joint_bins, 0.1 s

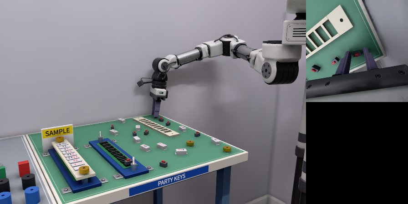R joints 54 104 -101 106 -80 68 12, 748 1 840, 9 10 -99, 61 -79 -2, 33. Torso joints 581. Base. Camera 239 1177 1186, 39 -89 -22, -92 -40 -1

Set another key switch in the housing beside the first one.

128 128 128 128 128 128 128 58 128 128 128 128
